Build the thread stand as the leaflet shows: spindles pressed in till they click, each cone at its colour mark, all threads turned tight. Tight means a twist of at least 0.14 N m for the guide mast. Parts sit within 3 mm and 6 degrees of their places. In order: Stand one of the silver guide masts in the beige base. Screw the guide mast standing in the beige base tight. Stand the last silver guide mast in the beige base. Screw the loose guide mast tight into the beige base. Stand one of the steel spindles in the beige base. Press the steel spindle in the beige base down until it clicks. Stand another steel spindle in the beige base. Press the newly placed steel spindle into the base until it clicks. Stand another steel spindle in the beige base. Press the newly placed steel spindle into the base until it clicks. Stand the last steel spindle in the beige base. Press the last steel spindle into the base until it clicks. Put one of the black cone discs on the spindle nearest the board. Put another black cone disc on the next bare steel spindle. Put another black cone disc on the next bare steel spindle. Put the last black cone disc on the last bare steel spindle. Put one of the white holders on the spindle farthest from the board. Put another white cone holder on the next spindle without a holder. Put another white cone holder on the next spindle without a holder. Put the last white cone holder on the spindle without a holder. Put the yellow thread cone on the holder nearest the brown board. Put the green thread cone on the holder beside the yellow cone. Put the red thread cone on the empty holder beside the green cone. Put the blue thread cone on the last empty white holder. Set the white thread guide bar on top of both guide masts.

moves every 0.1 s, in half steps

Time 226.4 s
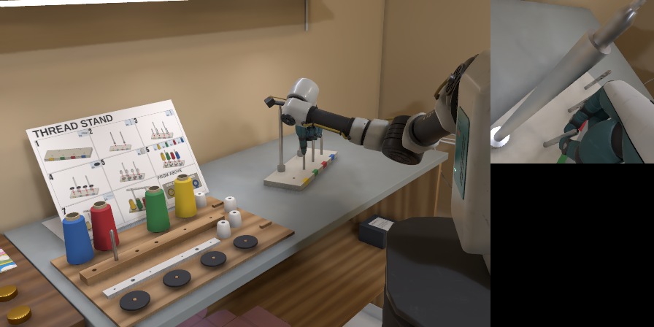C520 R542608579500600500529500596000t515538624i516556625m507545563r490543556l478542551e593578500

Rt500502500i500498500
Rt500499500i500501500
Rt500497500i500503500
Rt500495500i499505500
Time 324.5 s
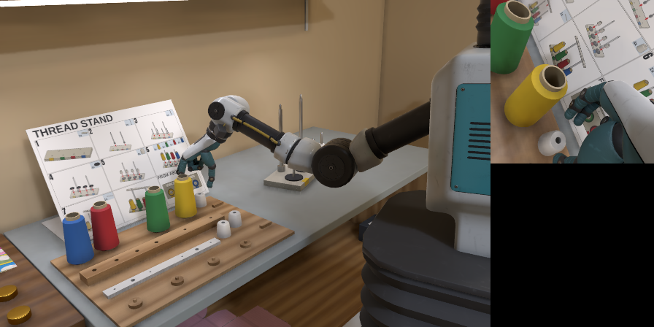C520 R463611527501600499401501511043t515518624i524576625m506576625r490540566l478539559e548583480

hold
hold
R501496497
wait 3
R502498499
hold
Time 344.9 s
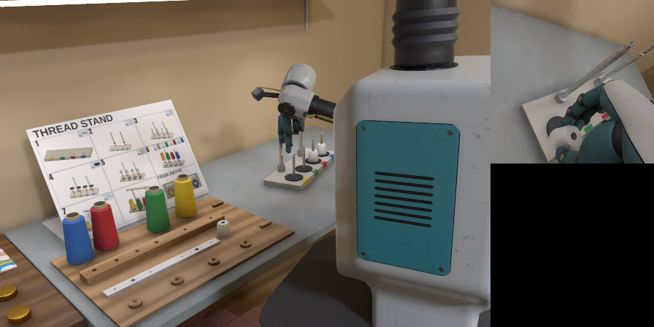C520 R528593550500600499492501600023t515526624i524563625m506565625r490543556l478541551e595569482

R569482606
R558498604
R543510595
R528520577502502499500
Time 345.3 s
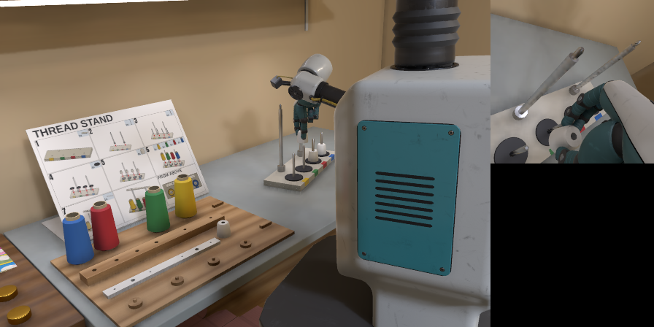C520 R540591571499600499493501600023t515526624i523563625m506565625r490543556l478542551e589567485

R515520554
R505518535
R499510515
R497504503
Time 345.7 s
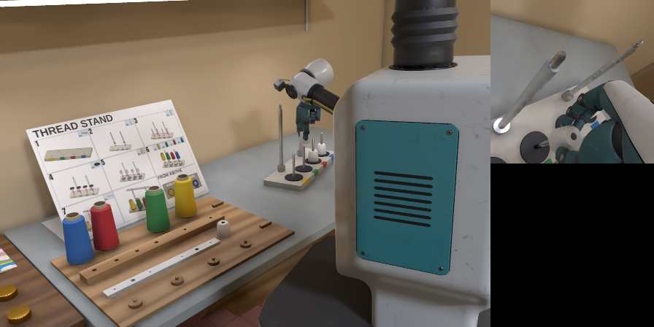C520 R542595579500600499494501600023t515526624i523563625m506565625r490543556l478541551e579570486

Rt501509498i500497499m500495498
R500498496
hold
hold
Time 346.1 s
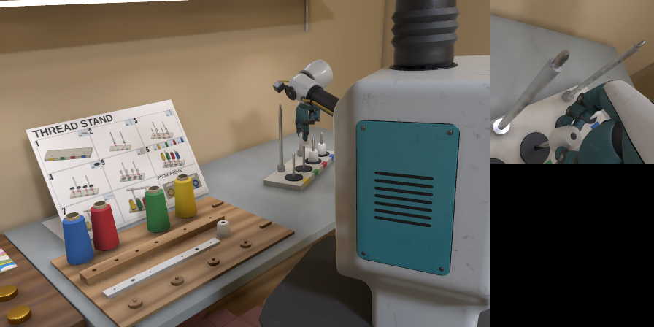C520 R542595579500600500494500600024t515526624i524564625m507565625r490543556l478541551e578571485

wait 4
R502494495
hold
hold
hold
R499502498
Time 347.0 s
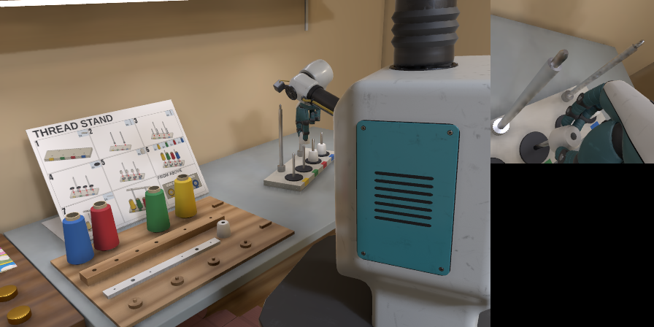C520 R542595579500600500494500600024t515526624i524564625m507565625r490543556l478541551e579571485

R497508499
R497510499
R499508498
R501506497
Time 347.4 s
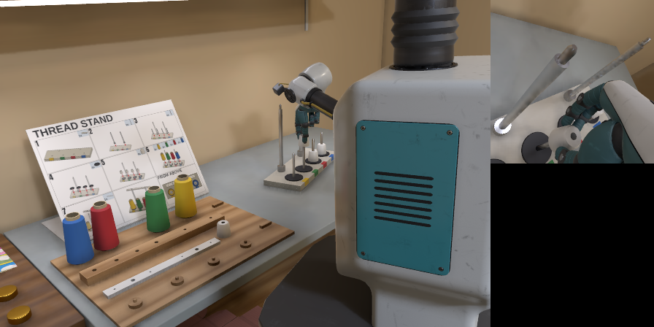C520 R541598580500600500494501600024t515526624i524564625m507565625r490543556l478541551e578572485

R503506497
hold
hold
R500494496
hold
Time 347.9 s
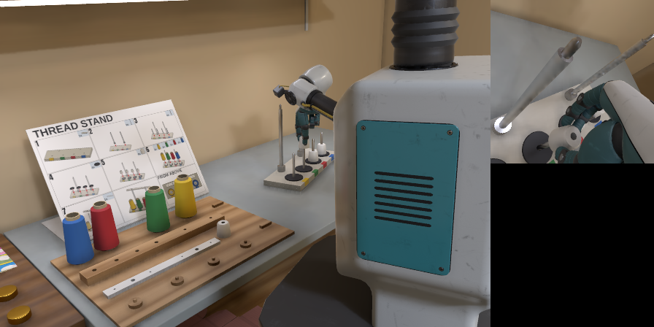C520 R541599580500600500494500600024t515526624i524564625m507565625r490543556l478541551e578572485

hold
R500510496
R500526496
R500546496
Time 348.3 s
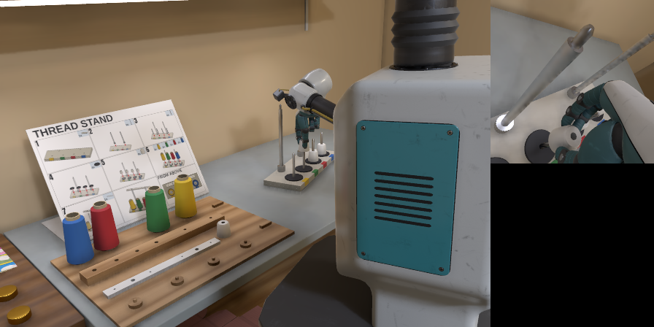C520 R541602580500600500494500600024t515526624i524564625m507565625r490543556l478541551e578573484

R501554497
R500556496
R501550497
R501536497
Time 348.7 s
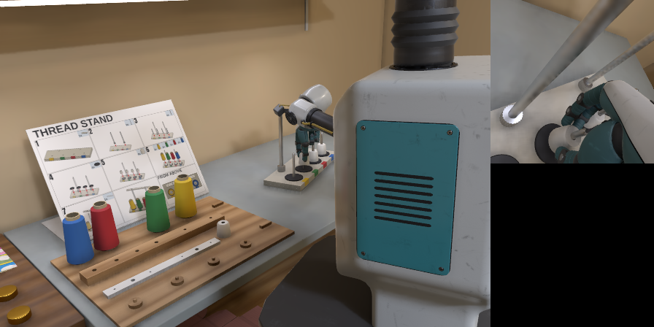C520 R541614580500600499494501600024t515526624i524564625m507565625r490543556l478542551e577577483

R500524496t500507499i499497500m500495499
Rt500502500i500499500m500498500
Rt500499500i500501500m500501500
Rt500497500i500503500m500503500
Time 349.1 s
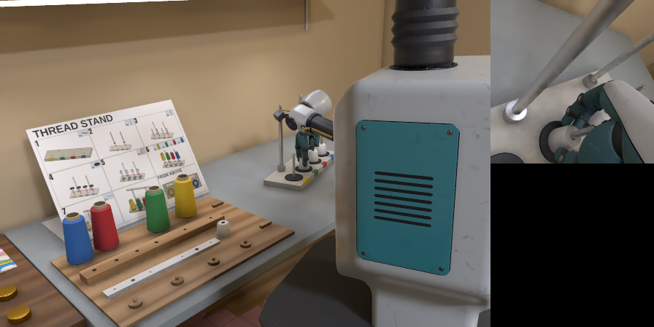C520 R541616580500600500494500600026t515524625i524565625m507566625r490543556l478541551e577578482

Rt500495500i500505500m500505500
Rt500495500i500508500m500507500r500498504l500499502
R501496497t500498500m500505500r500499504l501498505
Rr500498507l500499504
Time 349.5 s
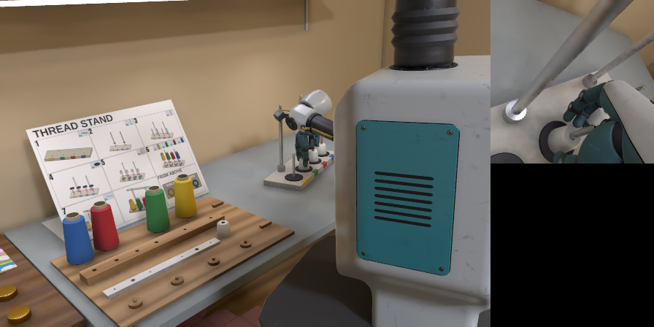C520 R541616580500600500494500600038t515520624i524573625m507573625r490541560l478540555e577578482

hold
Rr500501503l500500502
Rr500500502
Rr500500502l501500502
hold
Rr500500501l501500501
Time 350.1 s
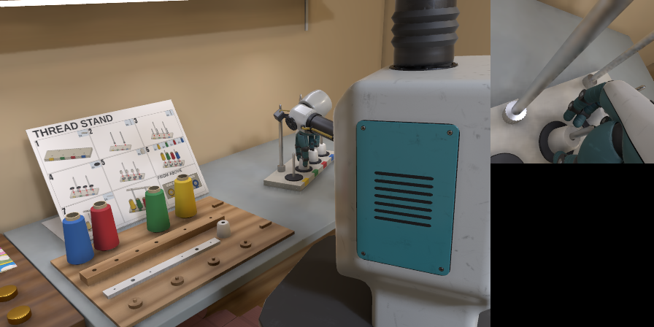C520 R541616580500600500494500600038t515520624i524573625m507573625r490541565l478540558e577578482

R500486496l500500501
R500468496
R501442497l500499501
R501420497
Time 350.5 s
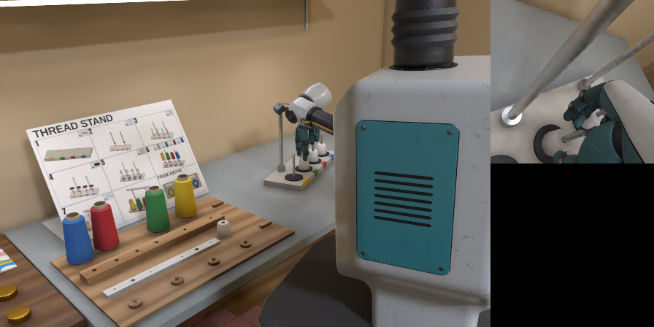C520 R541609580500600500494500600038t515520624i524573625m507573625r490541566l478539559e578576483

R502414495t500497500i500503500m500503500
R503422490500498500500
R501438476
R499452453500500500500
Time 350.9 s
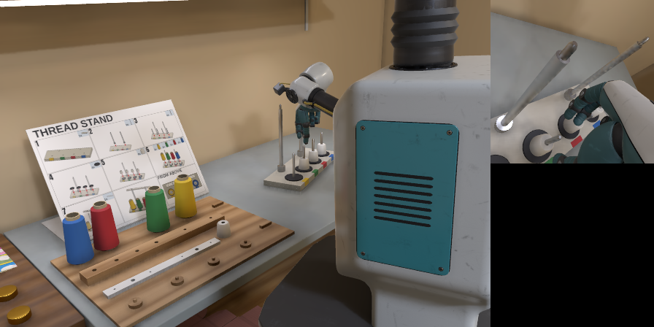C520 R541596577500600500493500600044t515517624i524576625m507576625r490541566l478539559e581571485

R486466424
R465478398
R441494381500494500500
R422508378498488501500
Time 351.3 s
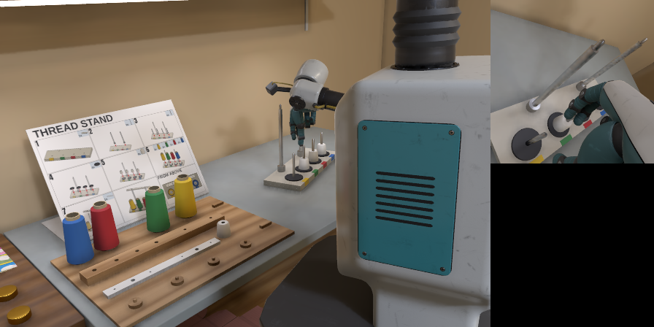C520 R534593558501600501492499600044t515517624i524576625m507576625r490541566l478539559e597563483

R411520382498482501500
R405526387496478501500
R403528390498474501500
R405526387498470501500
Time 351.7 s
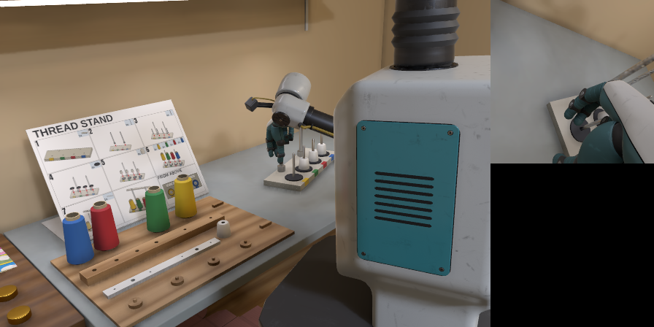C520 R516598536500600500477500597044t515517624i524576625m507576625r490541566l478539559e589580478

R412526384500468500500
R417524380500466500500
R423524380500468500500
R428524376500468500500
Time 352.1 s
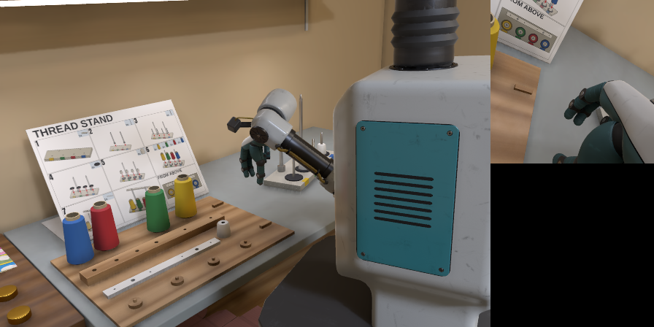C520 R500603513500600501456499590044t515517624i524576625m507576625r490541566l478539559e570601462

R431524377497468499500
R432522380497468499500
R435518394500470500500
R444518412500474500500
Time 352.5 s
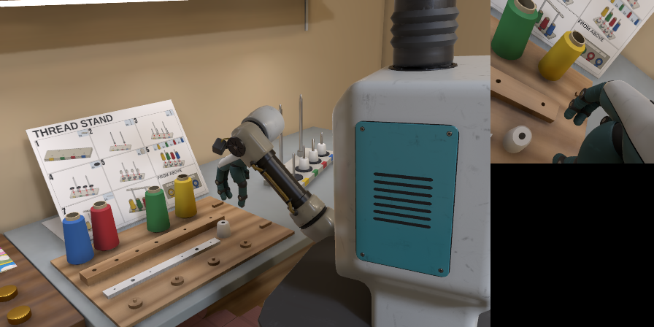C520 R487608491500600500438500579044t515517624i524576625m507576625r490541566l478539559e549613438

R458516435500480500500
R471514460500486500500
R485510478500490500500
R494502490
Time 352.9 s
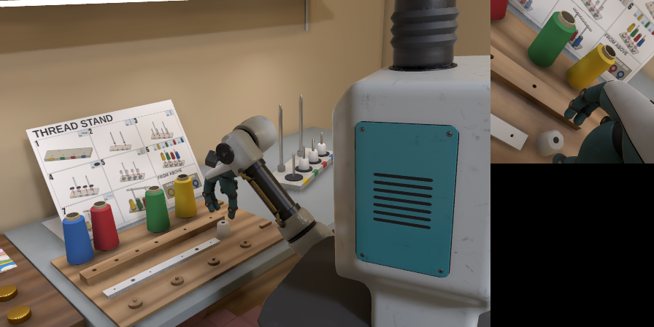C520 R482611484500600500431500573044t515517624i524576625m507576625r490541566l478539559e541614425

hold
hold
hold
R501510497
R501524497
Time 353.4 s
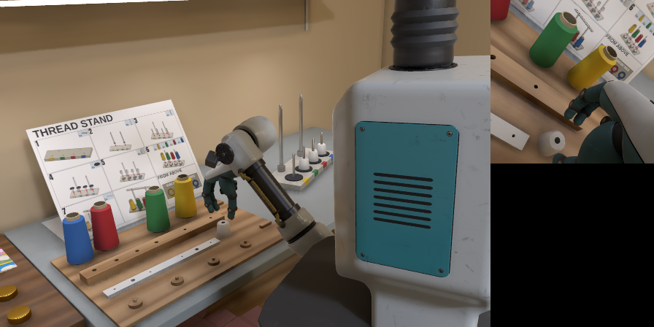C520 R482611484500600500431500573044t515517624i524576625m507576625r490541566l478539559e541614425

R501536497
R499538498t500502500
R500532496t500506500i499497500m499498500
R500522496t500503500i500497500m499497500
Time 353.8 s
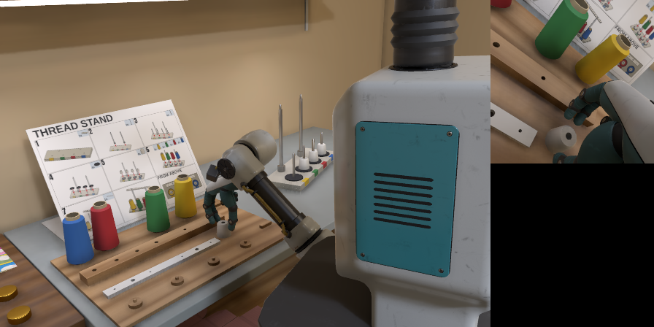C520 R482619484500600500431500573041t515519624i524575625m507576625r490541566l478539559e546616422

Rt500505499
R499500498t500499500m500499500
hold
Rt500503500i500495500m500495500
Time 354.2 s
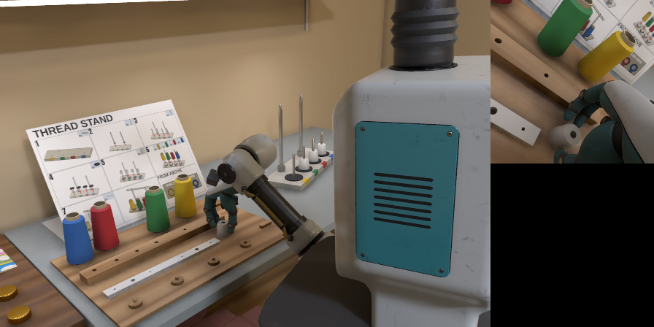C520 R482620484500600500431500573037t515521624i524573625m506573625r490541566l478539559e546616421

hold
Ri500495500m500495500
Rt500503500i500495500m500495500
Rt500503500i500495500m500495500
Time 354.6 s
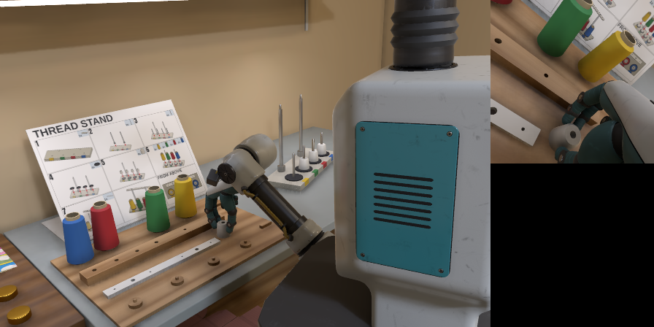C520 R482620484500600500431500573026t515525624i524566626m506567626r490541566l478539559e546616422

Rt500499500i500494500m500498500
Rt500503499i499498499m500499499
Rt500510498i499497499m500497498r500500498l501500498
Rt501515497i499496499m500495498r500500497
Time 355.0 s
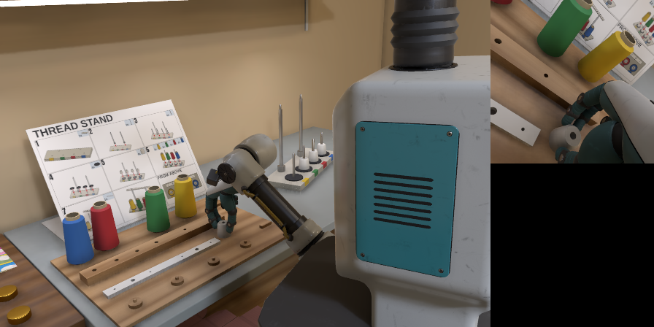C520 R482620484500600500431500573024t515526624i524565625m506566625r490540565l479539558e546616422

Rt501510498i499497499m500496499l501501497
Rt501509498i499495499m500495499r500500497
Rt501509498m500494498r500500497l501501498
Rl500500498
Rt501510498i499494498r500500497l500500498
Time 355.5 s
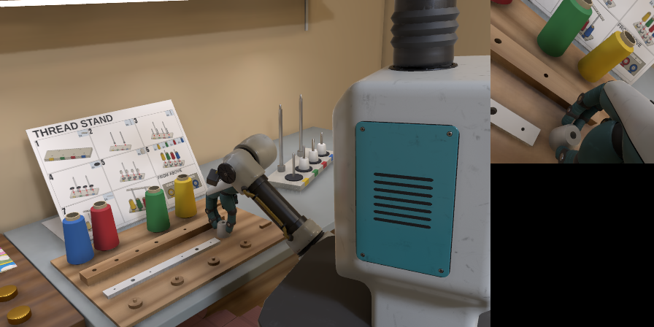C520 R482620484500600500431500573024t515527624i524565626m506566625r490540561l479540555e546616422

Rl500500498
Rt501511497r500501497l500501498
Rl500501498
Rt501512497m500494498r500501498
R500498500r500501498l500501499
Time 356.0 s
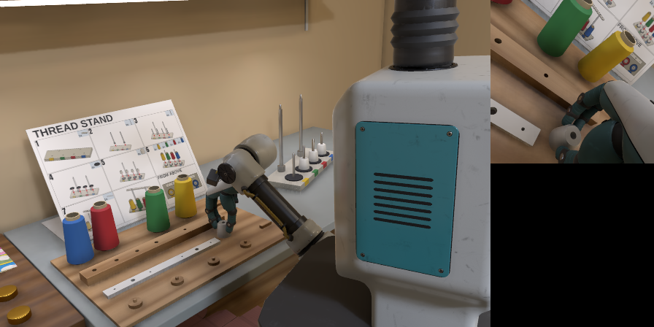C520 R482620484500600500431500573024t515526624i523565625m506566625r490541557l478541552e546616422

Rl500501499
Rr500501499
Rt501513497r500501500
hold
R499496498m500493498
R502486499500502500500t501514497i499493499
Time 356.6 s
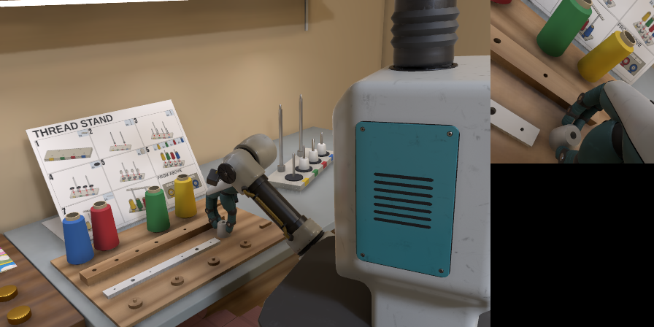C520 R482620484500600500431500573024t515527624i523565625m506566625r490543556l478542551e546616422

R507474506500506500500i499493498
R518466525500512500500
R531464546500518500500
R550462573500526500500
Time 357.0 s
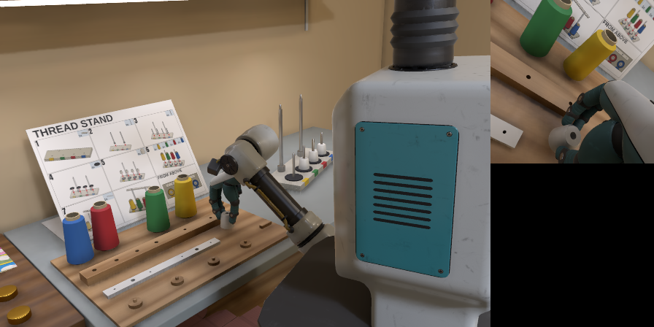C520 R484616487500600500435500576023t515527624i523564625m506565625r490543556l478542551e548615429

R562460592500530500500
R570460604500534500500
R574460607500534500500
R574460608500534500500
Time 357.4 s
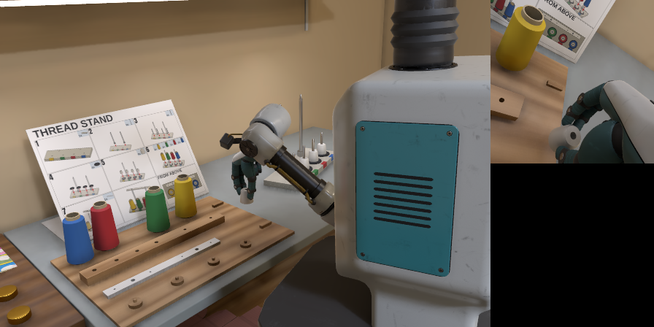C520 R498608509500600500455500589023t515527624i523564625m506565625r490543556l478542551e564607453

R572458607502534499500
R572458609502536499500
R570458608500534500500
R571458612500534500500
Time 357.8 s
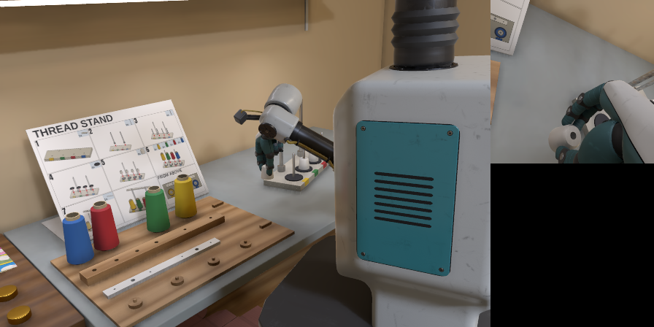C520 R512601531500600499477501597023t515527624i523564625m506565625r490543556l478542551e580591472

R571460610503534501500
R568466602503532501500
R563470596502530499500
R553478580502526499500
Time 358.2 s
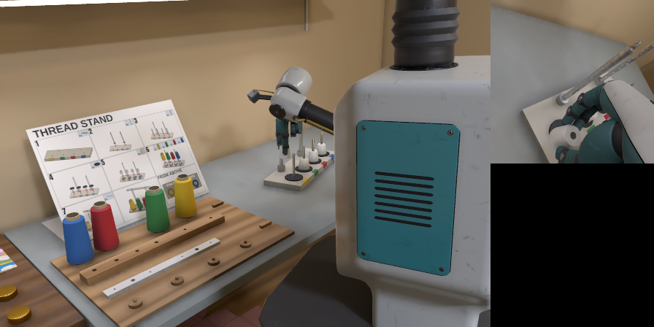C520 R525595552500600499499501600023t515527624i523564625m506565625r490543556l478542551e584578480

R542490563502520499500t502514496i500494498m499493497
R529502540502516499500
R515506522502512499500
R505506507
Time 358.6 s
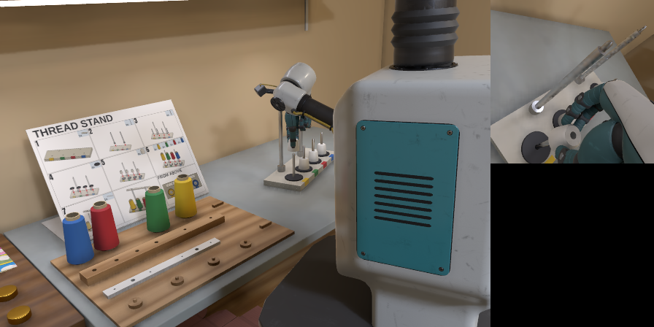C520 R532595562500600500511500599023t516527624i524565625m506565625r490543556l478542551e580577482

R502500499
hold
hold
hold
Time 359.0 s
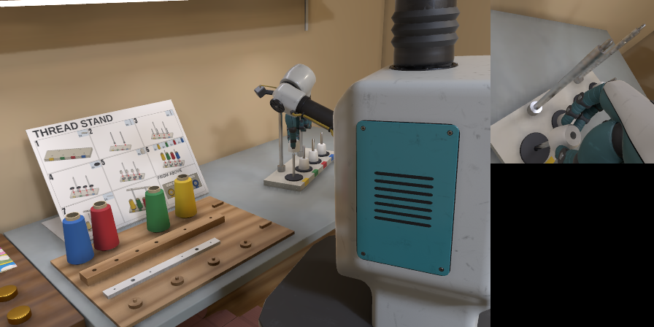C520 R532595562500600500511500599023t516527624i524565625m506565625r490543556l478542551e580578481

R501502497
R501506497
R501510497
R499508498
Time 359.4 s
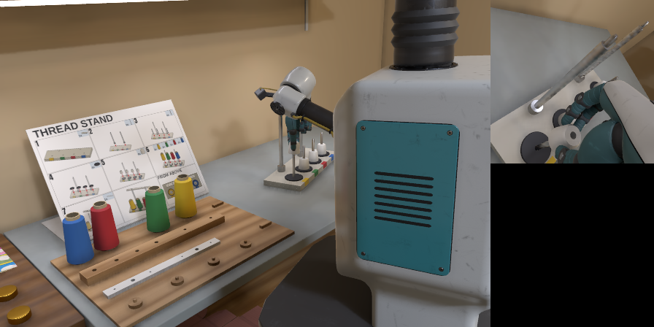C520 R532597562500600500511500599023t516527624i524565625m506565625r490543556l478542551e580578481

R499506496
R499504496
hold
hold
